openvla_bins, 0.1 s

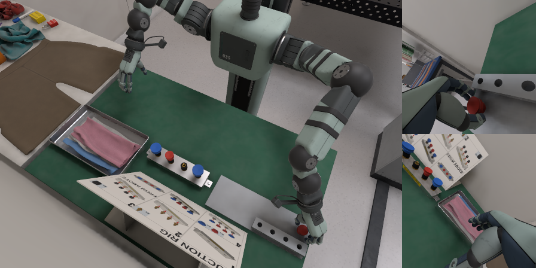R -231 -189 853, 2 52 86, -50 74 -44, 81, tips 12 -11 103, 18 88 105, 4 90 105, -11 90 102. L 312 294 723, 1 53 85, -47 -75 47, 37, tips 13 -15 104, 20 -65 105, 5 -64 105, -9 -34 55. Base. Camera 802, -1 -52 -85

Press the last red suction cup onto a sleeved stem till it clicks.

128 128 128 128 128 128 255 128 128 128 128 128 128 128 128 128 128 128 128 128 128 128 128 128 128 120 128 128 128 128 128 128 128 128 128 128 128 128 128 128 128
